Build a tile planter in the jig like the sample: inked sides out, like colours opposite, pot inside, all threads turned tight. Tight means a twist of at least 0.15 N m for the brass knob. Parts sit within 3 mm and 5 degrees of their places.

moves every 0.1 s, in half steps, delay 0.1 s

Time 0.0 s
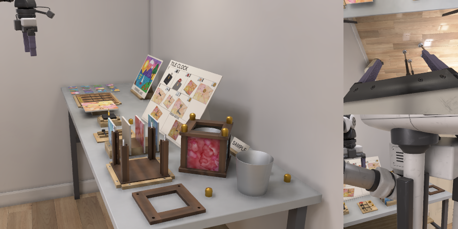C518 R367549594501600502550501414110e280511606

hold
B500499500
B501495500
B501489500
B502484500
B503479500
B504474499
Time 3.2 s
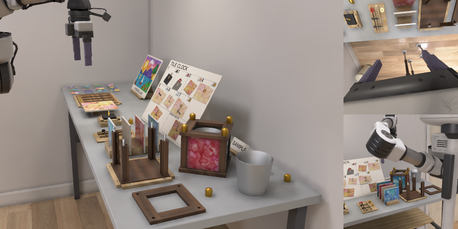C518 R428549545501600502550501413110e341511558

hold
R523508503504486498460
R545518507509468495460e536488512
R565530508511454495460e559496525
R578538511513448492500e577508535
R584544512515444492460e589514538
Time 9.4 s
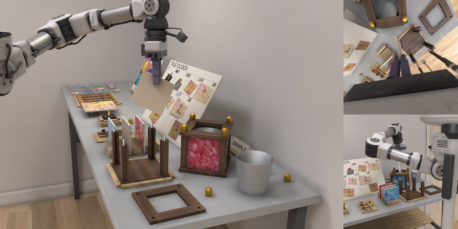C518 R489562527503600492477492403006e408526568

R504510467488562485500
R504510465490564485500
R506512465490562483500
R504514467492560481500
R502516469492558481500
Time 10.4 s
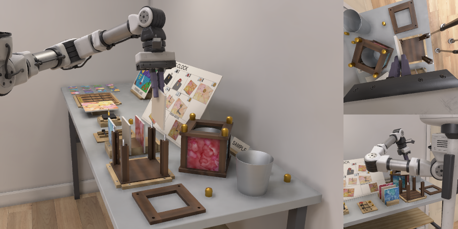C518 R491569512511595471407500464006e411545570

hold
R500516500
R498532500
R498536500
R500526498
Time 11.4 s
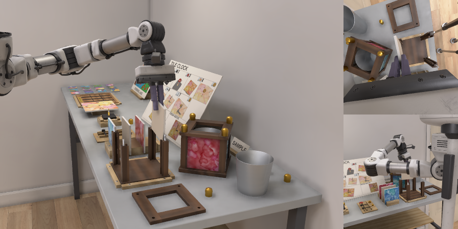C518 R491579512512595470407501464006e410551571

R497540508488500497500
R497558508487500495500
R497574506490500497500
R498582504
R500576502
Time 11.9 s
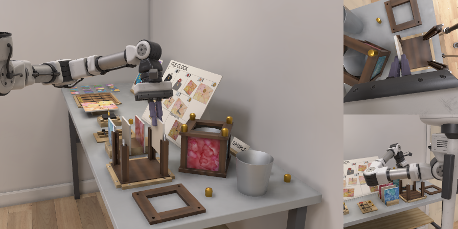C518 R491594514515591462407500464006e403563572

R500554500e489536495
R498530500
R500512500500500498500
hold
hold
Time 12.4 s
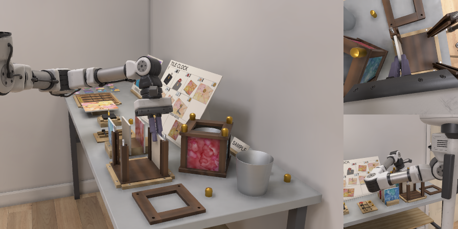C518 R491604514515591462407500464006e401571571

R500500500500500500516
hold
R500498500
hold
hold
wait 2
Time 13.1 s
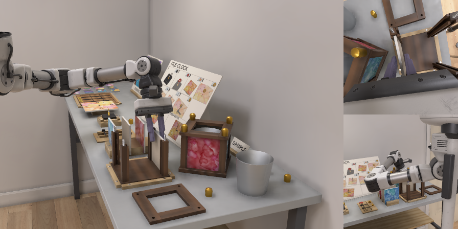C518 R491604514515591462407500464022e401571571

hold
R500474500
R500444500
R498418502502500500500
R497408506504500502504
R492404519511500505500
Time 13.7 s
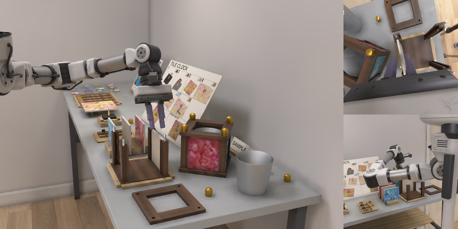C518 R490591514515591462407501464022e402565572

R486408536521500510500
R477424559536500514500
R471444576547500519500e498384496
R466472589553500520500e482360488
R463500591553500520500e478374483
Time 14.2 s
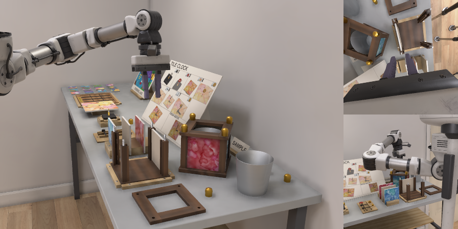C518 R485572528504599490407500464026e405541572

R464536585549500520500e486424486
R469566574544500517500
R477582559536500514500
R481580547529500511500
R486568532521500508500
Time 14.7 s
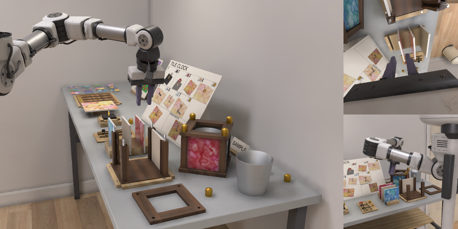C518 R477585547489595529407500464026e402523570

R490552521513500505500
R495528511506500503500
hold
hold
hold
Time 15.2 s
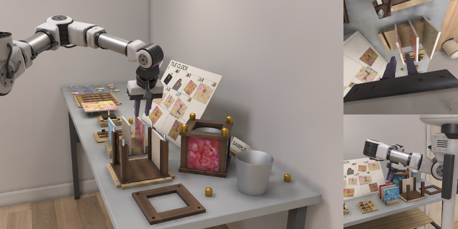C518 R475594551485592537407500464026e404526570

R500500500
R498514504
R493536513
R492550519500500498500
R492552521
R494538515502500500474
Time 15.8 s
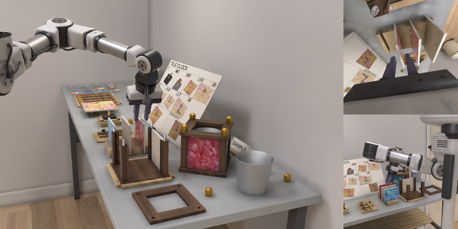C518 R474600553486592537407500464026e403529571

R497518508
R498506502500500500500
hold
R500500500
hold
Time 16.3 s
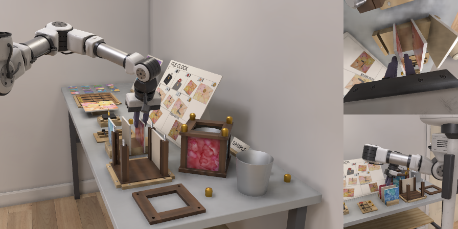C518 R473605555486592538407500464012e402531571

hold
hold
hold
R500472500
R500440500
R500412500
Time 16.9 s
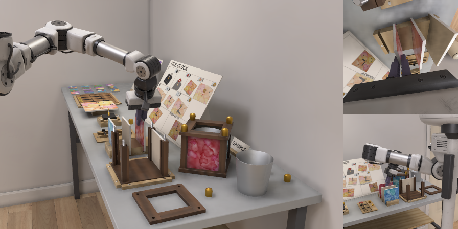C518 R474602555486592537407501464006e402530571

R500400500e487456491
R500394500
R500396496500504500500
R500410484494520503500
R501430472488540503500
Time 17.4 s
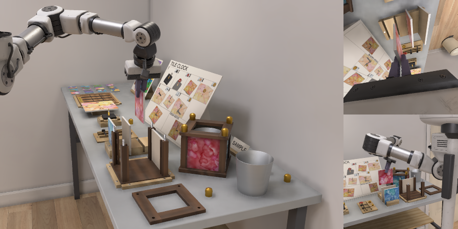C518 R473576555487592537406500466006e398518569

R500456464487552506500
R499476460486556504500
R499490458486556504500
R499494458488558501500
R499498458490558501500
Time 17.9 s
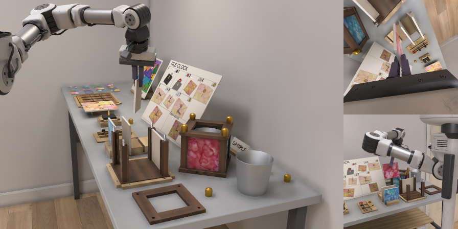C518 R473567545500596529401496514006e394517569

R499500458492558499500
R499502458494558499500
R499502460496558498500
R499502458498558496500
R499504458499558494500
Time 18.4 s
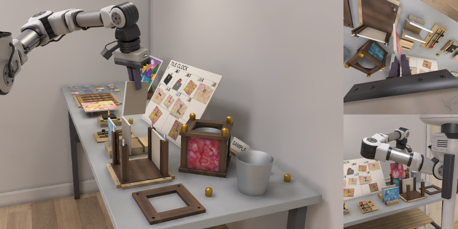C518 R473567534514597520422498563006e391523572

R499504458501558494500
R497504462501556494500e495536509
R498504468502546496500
R499504476502532496500
R500502486502518498500
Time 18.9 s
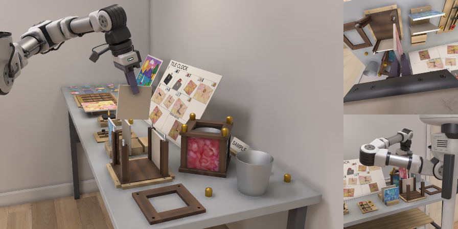C518 R473568524527596512460500591006e389531574

hold
hold
hold
R500516500502500498500
R500530500
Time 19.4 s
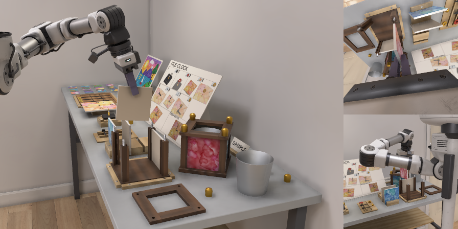C518 R473569523528595511464500593006e389532574

R500532500
R502526500
R504524500
R506520501500500498500
R502520502502500496500
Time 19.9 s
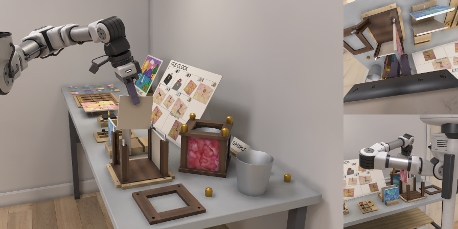C518 R474577523529595511464500593006e389535575

R496520500501500494500
R494528497503500492500
R492540497505500489500
R492560497505500489500
R492576497503500490500
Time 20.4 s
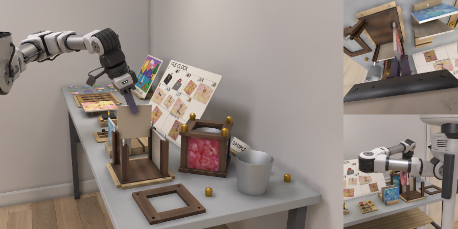C518 R472585523535592514464499593006e386539575

R496580498e490552503
R498574498e498546502
R498554498
R498532498
R500512500
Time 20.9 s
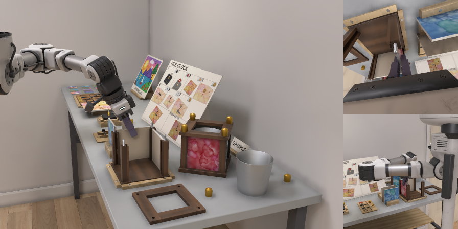C518 R472603523539591515464499593006e384549576

hold
hold
R500500500500500500516
hold
hold
hold
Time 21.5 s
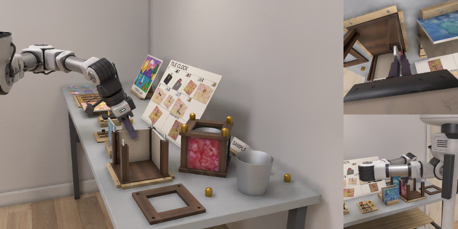C518 R472604523538591515464499593014e384550576

hold
hold
hold
hold
R500494500
R500472500
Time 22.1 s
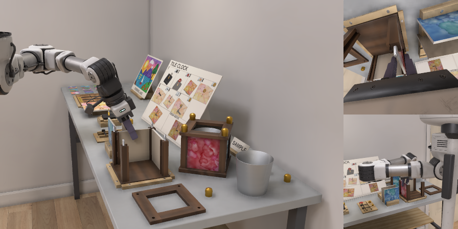C518 R472604523538591515464499593022e384550576

R500444500
R498420502500496500500
R497408504498490502504e506458497
R489414511495474505500e507458495
R482432520491456507500e503458496
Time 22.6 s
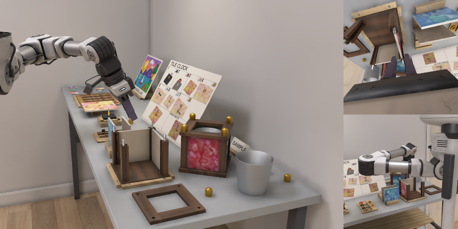C518 R471586523537592516459500591022e384542576

R479454525489446509500
R477472525491444509500
R477486525493444507500
R475492525495442507500
R475496525497442506500
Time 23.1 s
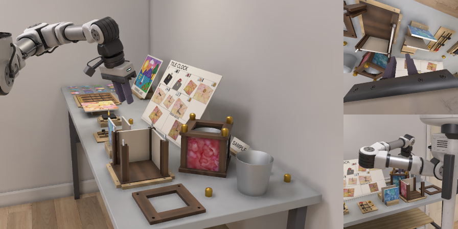C518 R465576529521595522421503561026e384533574

R475500525501442506500e492442487
R475510525503442506500e490440487
R475516525502442504500e497460488
R475528525504442502500
R475540525506444501500
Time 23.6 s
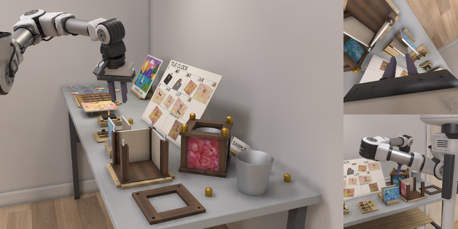C518 R458579536503596529401499513026e383522572

R475550525510446501500
R477556523510448501500
R482554518510456501500
R487544512508468499500
R493524507504484500500
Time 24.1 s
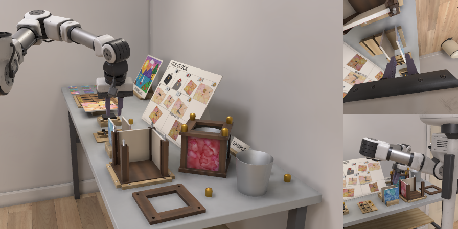C518 R453592541488593535405500468026e386522572

hold
hold
hold
R497524508
R494548519
R492556521502500500500
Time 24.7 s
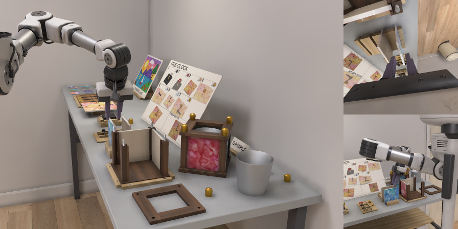C518 R452596543487593535407500464026e387523572

R494548517502500498474
R495528511
R498512504
hold
hold
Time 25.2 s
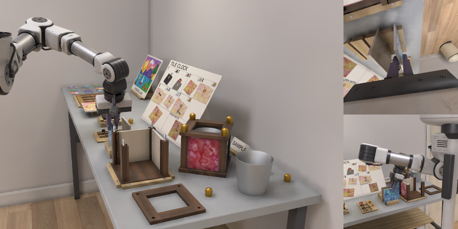C518 R450605547487592536407501464006e385528573

hold
hold
R500474500
R500444500e487474493
R500416502e483464490
R500402502e482456486
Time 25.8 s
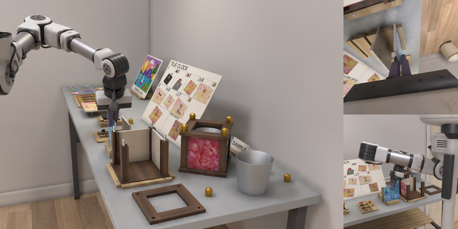C518 R450600546488593536407501464006e384525573

R500396500e482452484
R502398496
R508406479
R513420456498500500500
R520448429496500498500
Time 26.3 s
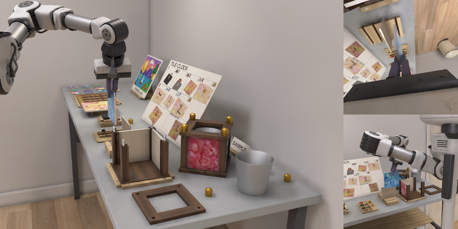C518 R451574545488593536407501464006e380513569

R526472410494500499500
R528490400494500499500
R528498400494500497500
R527506402494500497500e585508484
R525508408492500497500e587530490
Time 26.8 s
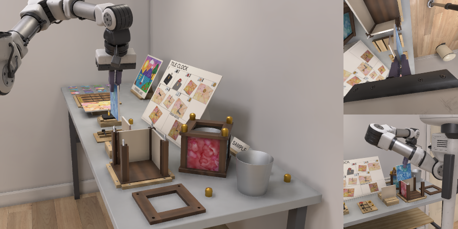C518 R457567522489594531407501464006e397507564

R521508425e573522487
R516506446496498498500
R508504469
hold
hold
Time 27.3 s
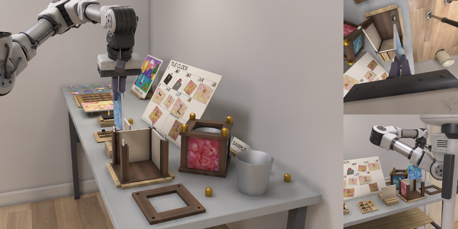C518 R462568504491596527407501464006e413510560

hold
R500516500500502500500
R500532500
R500534500
R500526500
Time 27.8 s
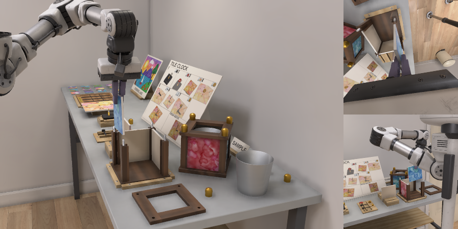C518 R462572504491596527407501464006e414511561

R498522502
R497520504
R498520504
R502522498504500502500
R503528494511500505500
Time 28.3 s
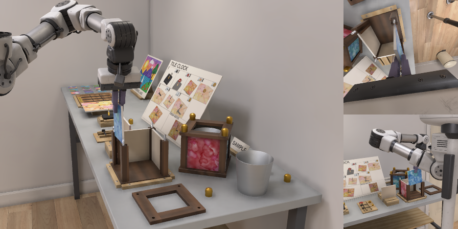C518 R462578505491596526407501464006e414514562

R503538492513500505500
R503558492511500505500
R501576494508500503500
R502582496
R500574498
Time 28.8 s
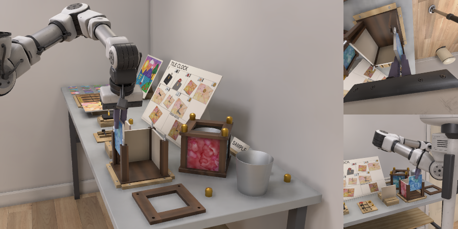C518 R463591503487593535406501465006e424517558

R500552498
R500530500
R500514500
hold
hold
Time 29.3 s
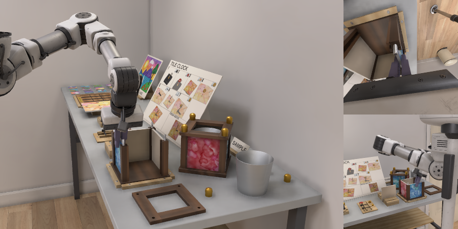C518 R463604503487593535406501465006e428523557

R500498500500500500516
hold
hold
hold
hold
hold
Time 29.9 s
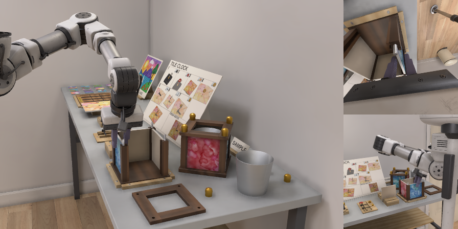C518 R463604503487593535406501465022e428523557

R500496500
R500472500
R500442500
R500416502
R501402510500500500504
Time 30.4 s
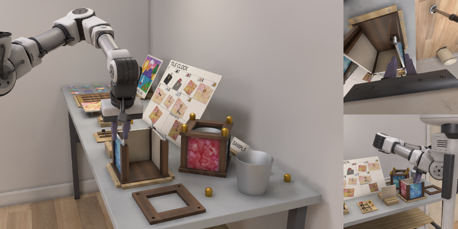C518 R463596503488593535406501465022e427519557

R501400526
R502406548
R503424572502500502500
R503446588
R502476600
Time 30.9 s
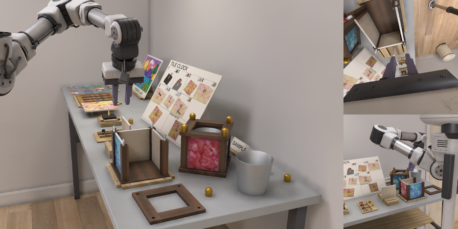C518 R463572515488593536406501465026e413509560

R502504602
R503538594
R504564582e467546528
R502582568500500502500
R500584554
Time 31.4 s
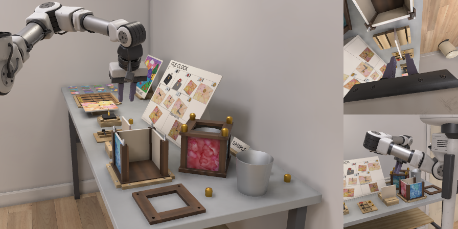C518 R464580539487592536407500464026e398515568

R501572538
R499554526
R500530514
hold
hold
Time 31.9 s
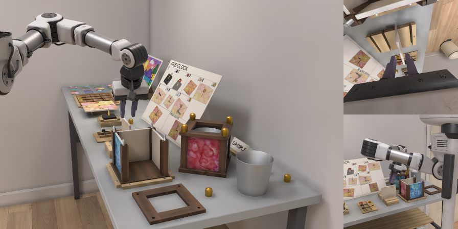C518 R464594547486592536407500465026e396524571

hold
hold
R497526508
R492550517
R490556521502498498500
R492546517502498498474
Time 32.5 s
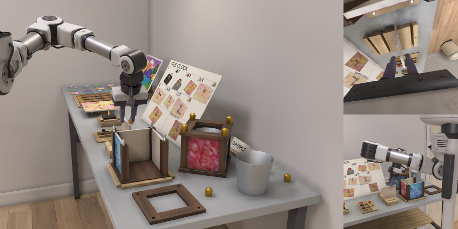C518 R463601549486592536407500464026e395526572

R495528511
R498512504
hold
hold
hold
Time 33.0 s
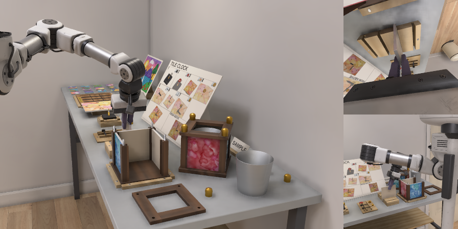C518 R462606551487592537407501464006e394529573

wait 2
R500470500
R500438500
R500410500
R500398500e482454488
R502390500e482456488
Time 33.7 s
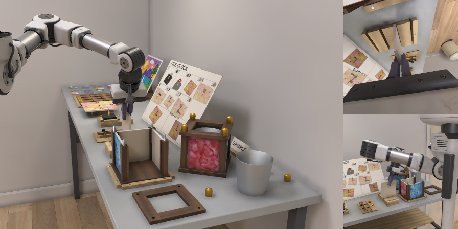C518 R462595551487592537407501464006e392523572

R504392498500504500500e486454486
R510400479496518502500e496458484
R515412458491534505500
R523436439487546506500
R528458430486554504500
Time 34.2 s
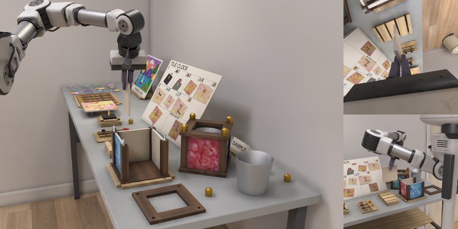C518 R464568546490593535403499476006e389513568

R529476426488560503500
R529484426488560501500
R529492424490560501500
R529496424492560499500
R529502426494560499500
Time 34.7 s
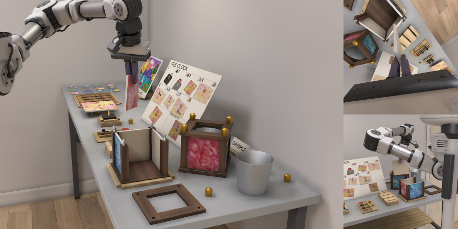C518 R471561527504596526404496528006e398514567

R527506426496560498500
R527512426498560496500
R529516424498560496500
R527520426499558494500
R526524430501556494500
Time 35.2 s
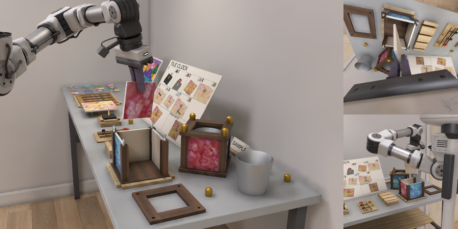C518 R479563508518597517434499575006e410520566

R521522443503546494500
R515518458502534496500
R508510479500518498500
hold
hold
